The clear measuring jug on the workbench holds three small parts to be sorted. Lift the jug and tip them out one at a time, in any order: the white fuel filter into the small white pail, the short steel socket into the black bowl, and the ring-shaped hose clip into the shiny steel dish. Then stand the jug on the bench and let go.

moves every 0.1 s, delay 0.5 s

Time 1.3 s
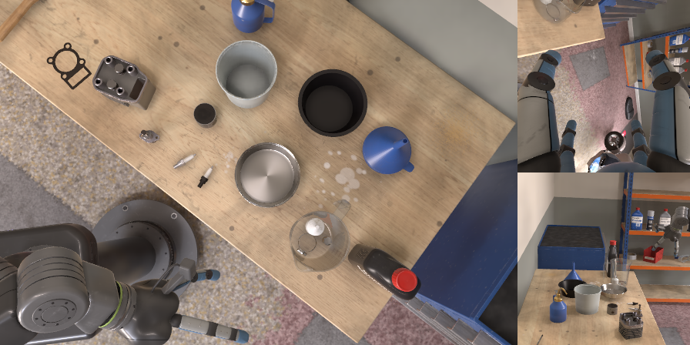C584 R475665204558572463480468407150t500414647i586500647m500586647r414500647e360622182

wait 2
R501500500501501500500
R501500501503502499500
R503501501506504498500e503501498
R504501502509506497500e504501496
R506501503512508496500e506501494
R507502503514510495500e507501494
R508502504517512494500e508502493
R510503505520515494500e509502493
R511503506523517494500e511502492
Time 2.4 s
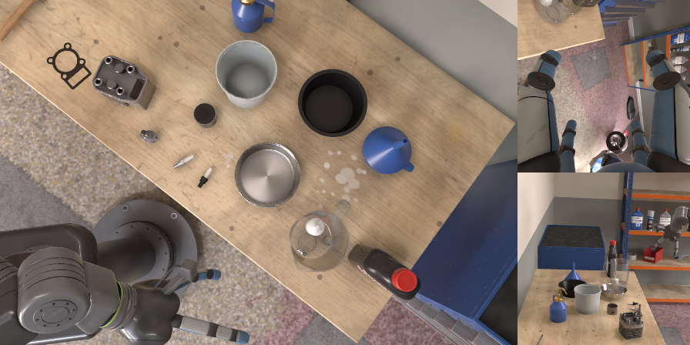C584 R476665205558573464478472407150t500414647i586500647m500586647r414500647e360622181

R512504506525519494500e512502492
R514505506527521494500e513503491
R515505507529523494500e515503490
R516506508530525495500e517503490
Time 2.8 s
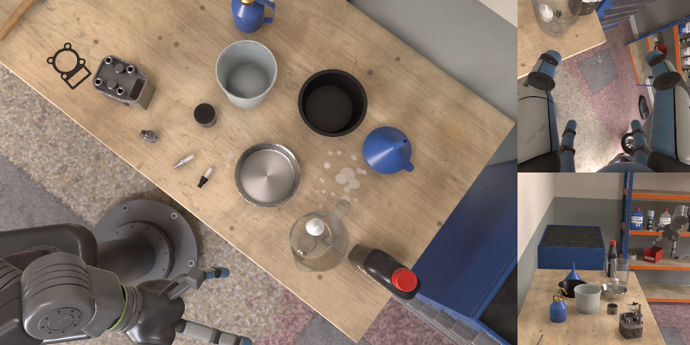C584 R478666206558575468468485406150t500414647i586500647m500586647r414500647e362623180

R517507509532527496500e518504490
R519507509533529496500e519504491
R520508510534530497500e520504491
R521509510535532498500e521504491
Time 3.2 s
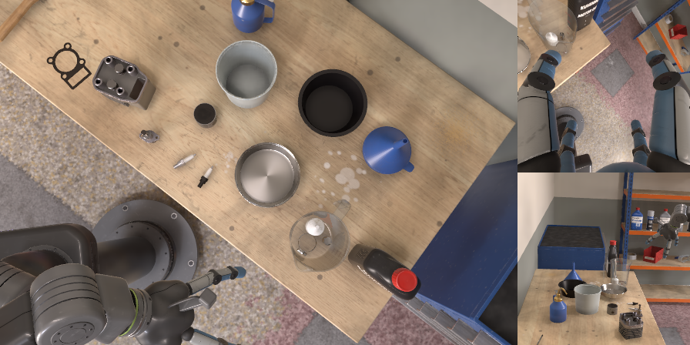C584 R481667208558578476451510414150t500414647i586500647m500586647r414500647e365623178

R521510510535533500500e522505492
R522511510535534501500e523505493
R522512511535535503500e524505494
R523512512535536504500e525505495
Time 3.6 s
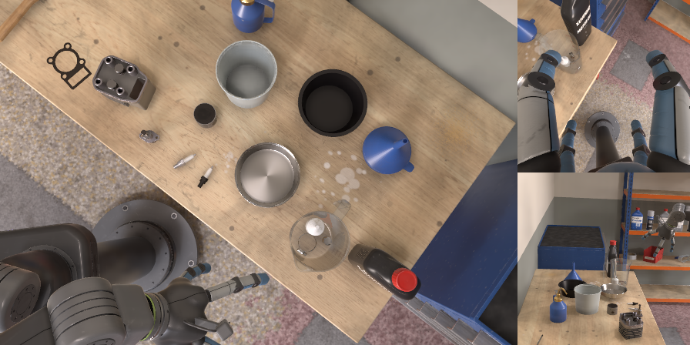C584 R487669211556582488429541443150t500414647i586500647m500586647r414500647e372624174

R522513512534537505500e525505496
R523514512533537506500e525505497
R522515512532537507500e524505499
R523515512531536508500e524505500
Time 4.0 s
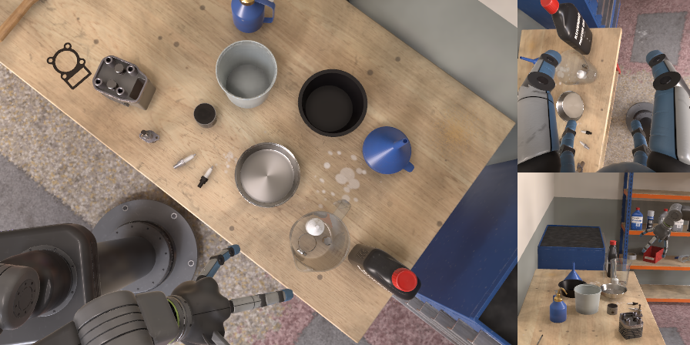C584 R493673215554584500417554489150t500414647i586500647m500586647r414500647e379626172

R522515512530536508500e524505501
R522516511528535509500e523505501
R521516511527534509500e522505502
R520516511525533509500e521505504
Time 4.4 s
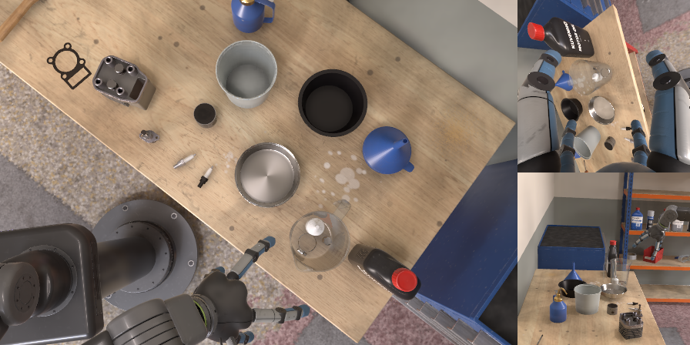C584 R499676218552585509418546535150t500414647i586500647m500586647r414500647e385627171

R519515511523531509500e520505504
R518515510522530509500e519504505
R516514509520528509500e518504505
R515513508518526509500e516504505
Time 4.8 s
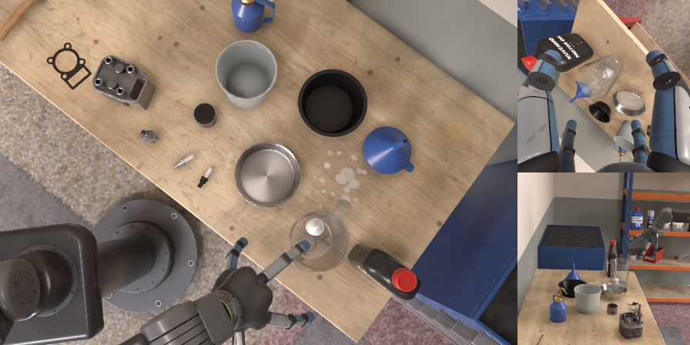C584 R507681222549585518440518578150t500414647i586500647m500586647r414500647e395629172

R513512508516524508500e515504505
R513511507514521507500e513503505
R511510507512519506500
R510509506510516506500
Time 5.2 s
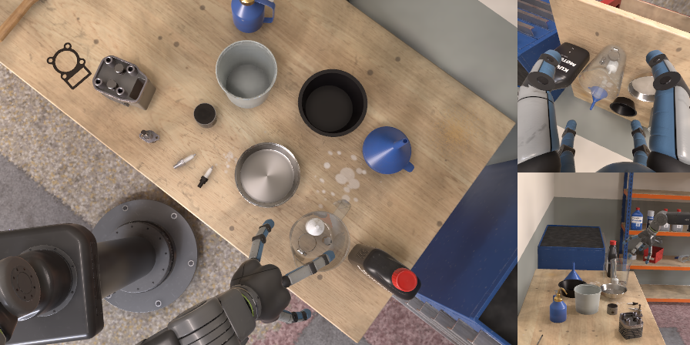C584 R513686226547585523469491595150t500414647i586500647m500586647r414500647e401630173

R508507504509514505500
R506506503507511504500
R504504502505508503500
R503503502503505501500
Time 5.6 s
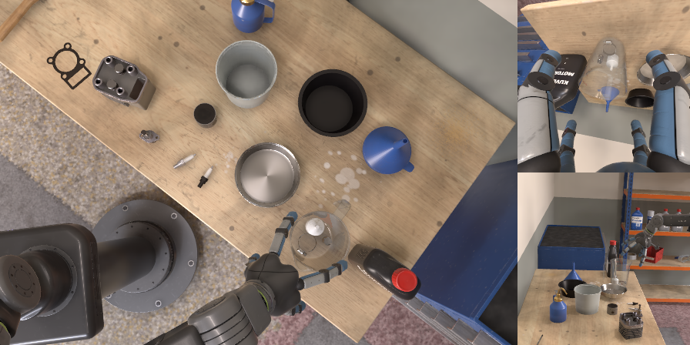C584 R517690228546585526495473596150t500414647i586500647m500586647r414500647e405631175

hold
hold
hold
hold
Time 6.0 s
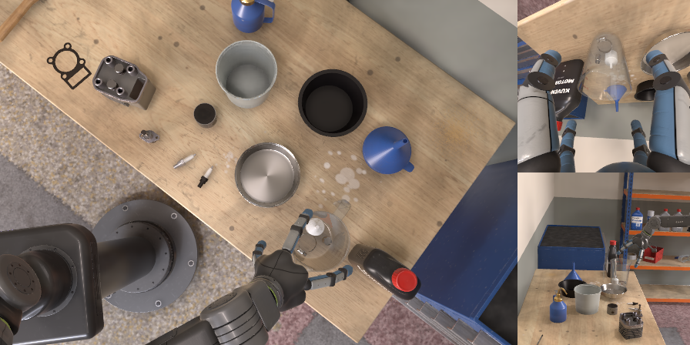C584 R519692230545585527510465593150t500414647i586500647m500586647r414500647e407632176

R511508508e516511497
R521517515e529519499
R528528520
R527535520t500503500i497500500m500498500r502500500
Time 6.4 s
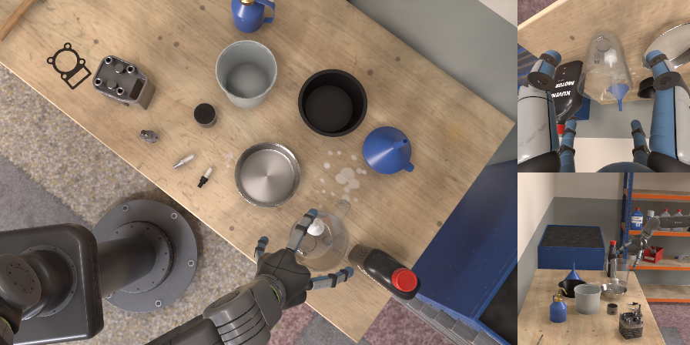C584 R520693230546585527514463592150t500414647i586500647m500586647r414500647e408632177

R519537514t500505500i495500500m500495500r505500500
R511536509500500500500
R504530503t500502501i497500501m500497501r504500501
R501524501t500510503i485500504m500485504r515500504
R499515499t500500501i497500501m500497501r502500501
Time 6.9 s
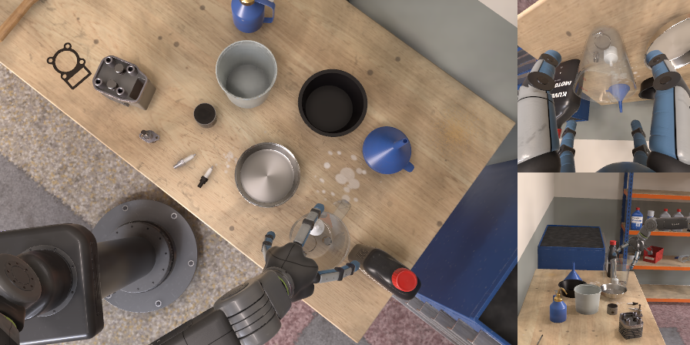C584 R526698234545585527514463592150t500414647i586500647m500586647r414500647e417637177

R499508500t500506501i489500502m500489502r511500502
Rt500511501i482500501m500482501r518500501
Rt500515502i478500502m500478502r524500502
Rt500520501i468500499m500468499r534500500
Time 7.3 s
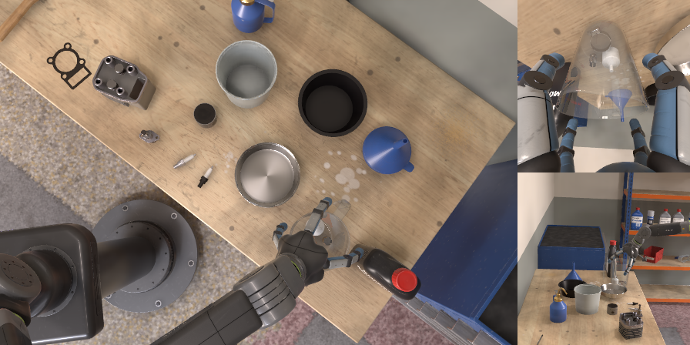C584 R529708237545585528514463592146t500419647i581500647m500581647r419500647e421640177

Rt500525501i459500497m499462498r541501498
hold
Rt500525501i459500497m498466499r537501499
Rm498467499r536502499
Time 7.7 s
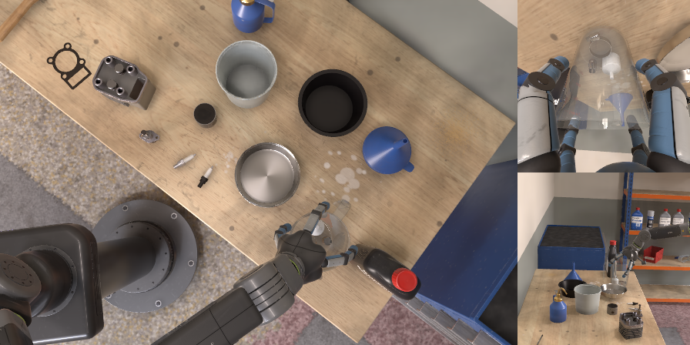C584 R529711237545585528514462592123t500429649i568500650m500568650r430500649e422641177

Ri459499497
hold
hold
R497492499500500501500
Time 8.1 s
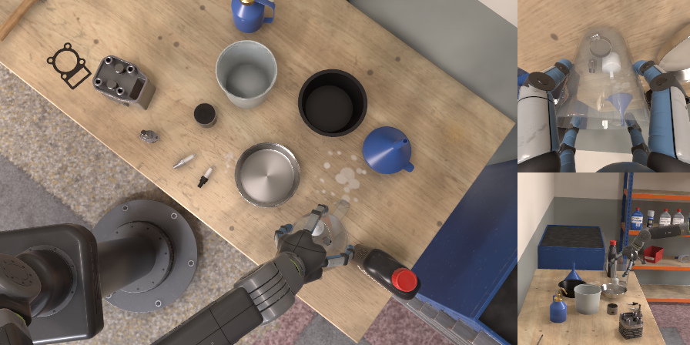C584 R529711237545585527514463592118t500429649i567500650m501563649r434499649e422641177

R492481499499500503500
R481467500495500509500
R468456503490499516500
R455452508482496525500
R445452514477490530500i459498497
R445457521476478530500e522499546
R449464526479467527500
R457473529485457522500
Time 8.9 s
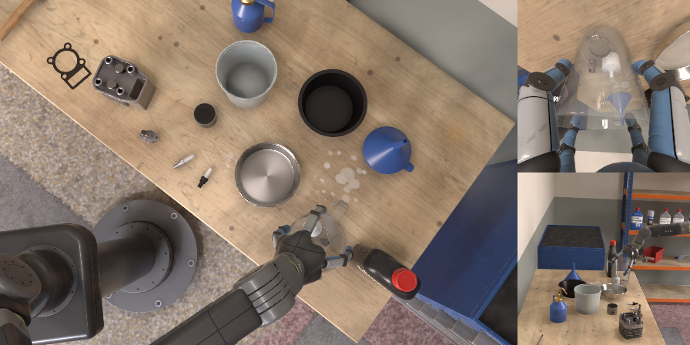C584 R526706237541588525516466593118t500429649i567499650m502563649r434498649e420639179

R463479531490451518500
R469483532496448513500
R474486534500447509500
R478488536503446506500e509506515
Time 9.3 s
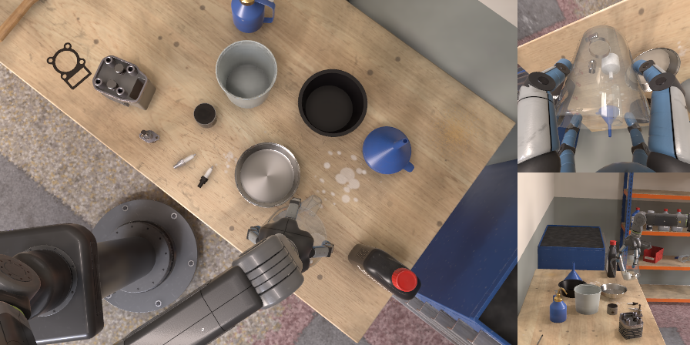C584 R510692240512599507511492599118t500429649i567499650m502563649r434498649e425637191

R482490537505446503500t501525501i459497497r536502499e508505515
R485491538506446502500t501525501m497468499
R488492539506446502500t501526501
R490493541506447500500t501526501
